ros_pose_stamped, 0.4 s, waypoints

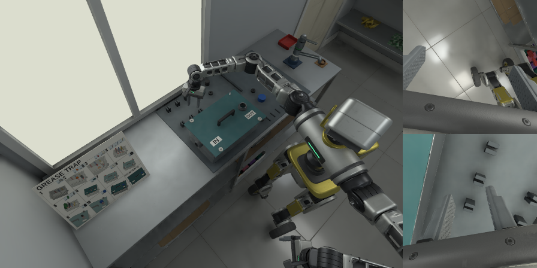R 421 -532 172, 9 13 -99, 79 -61 0, 42. L 382 291 263, 24 -19 -95, -43 -90 7, 110. Base. Camera 687 235 1219, -20 -47 -86, -93 36 1
right_pose: {position: {x: 0.4210, y: -0.5315, z: 0.1721}, orientation: {x: -0.895, y: -0.440, z: -0.069, w: 0.036}}
right_gripper: {position: 0.0418}
left_pose: {position: {x: 0.3815, y: 0.2912, z: 0.2632}, orientation: {x: 0.964, y: -0.213, z: 0.141, w: 0.069}}
left_gripper: {position: 0.1100}
base: {forward: 0.0000, left: 0.0000, turn_left: 0.000}

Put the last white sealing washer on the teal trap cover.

right_pose: {position: {x: 0.3440, y: -0.5597, z: 0.1128}, orientation: {x: -0.691, y: -0.717, z: -0.067, w: 0.067}}
